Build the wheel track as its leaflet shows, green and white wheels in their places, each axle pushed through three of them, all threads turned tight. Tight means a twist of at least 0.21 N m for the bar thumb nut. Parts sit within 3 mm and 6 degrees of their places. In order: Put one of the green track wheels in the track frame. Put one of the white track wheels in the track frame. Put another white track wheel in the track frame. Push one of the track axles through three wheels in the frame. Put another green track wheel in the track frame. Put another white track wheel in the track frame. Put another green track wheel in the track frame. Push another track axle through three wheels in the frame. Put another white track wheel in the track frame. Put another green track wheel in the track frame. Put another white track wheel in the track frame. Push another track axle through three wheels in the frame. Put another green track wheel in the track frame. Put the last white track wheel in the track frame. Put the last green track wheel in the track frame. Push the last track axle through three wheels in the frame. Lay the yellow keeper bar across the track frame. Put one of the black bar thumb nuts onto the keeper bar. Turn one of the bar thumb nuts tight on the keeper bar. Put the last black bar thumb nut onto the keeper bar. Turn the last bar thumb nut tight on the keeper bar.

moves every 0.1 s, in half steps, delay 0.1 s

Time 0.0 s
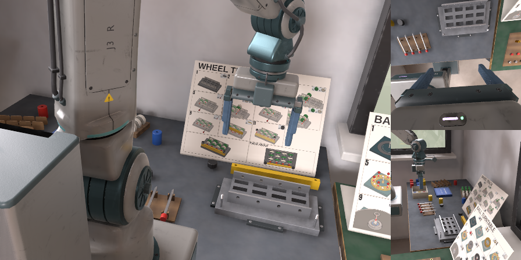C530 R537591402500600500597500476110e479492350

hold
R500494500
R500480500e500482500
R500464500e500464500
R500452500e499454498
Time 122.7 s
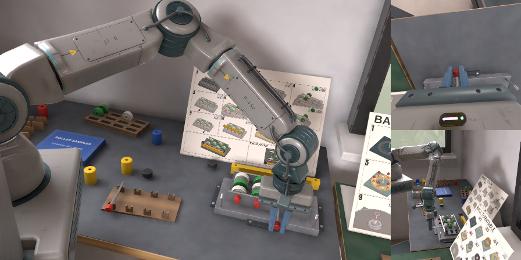C530 R560655407500600501403500525014e493551442

R513500548
R512500546
R510500539
R508500528
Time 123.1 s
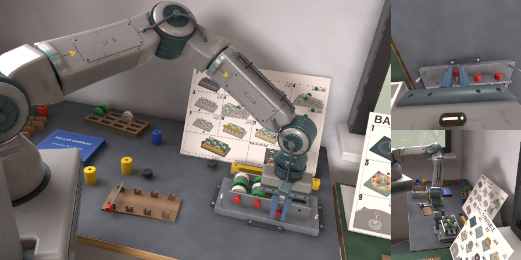C530 R563655418500600501403500525014e491553445

R504500514
hold
hold
R499500503500500500512
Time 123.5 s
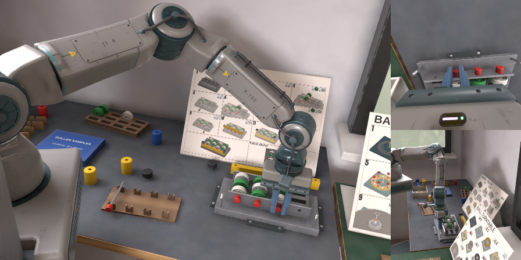C530 R564655421500600500403500525014e491554446

hold
hold
hold
R502490499
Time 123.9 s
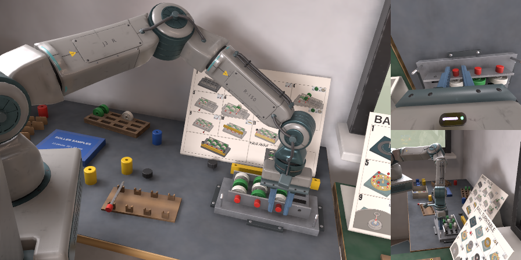C530 R564655422500600500403500525026e490554446

R500472500
R486456511502496499500
R462450533500488500500
R437460558500480500500e437456546
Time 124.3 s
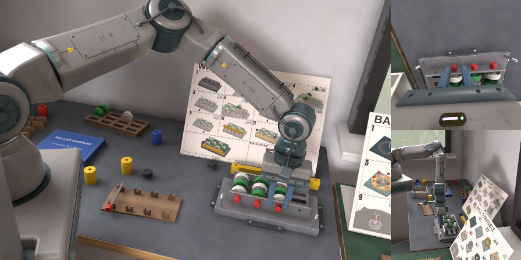C530 R562649423500600501403500523026e489550447

R415480576500476500500
R403496583500472500500
R401500587498470501500
R399500588498470501500
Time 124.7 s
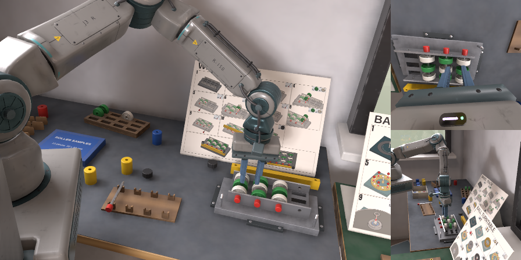C530 R544645439500600501400500505026e473541457

R399500588500472500500e408474541
R398500586500472500500
R399500588500470500500
R399500588500470500497
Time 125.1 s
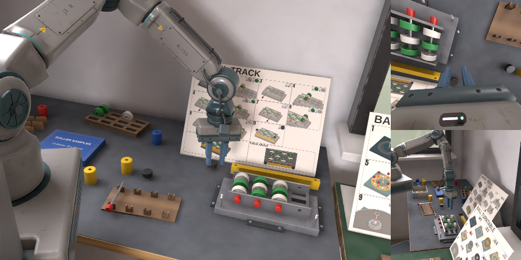C530 R522645458501600501401501483026e454534465

R401500587498472501500
R401500587498472501500e411492515
R399500588500470500500e411496512
R399500588500470500500
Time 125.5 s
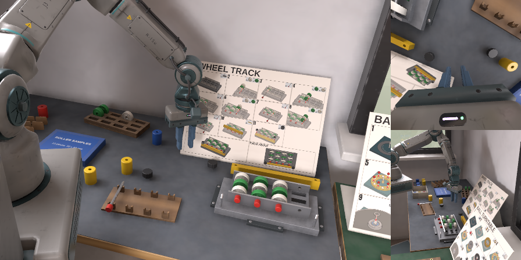C530 R501645476500600500407500463023e435531469

R399500588500470500500
R401500587500472500500
R399500588500472500500
R399500588500470500500
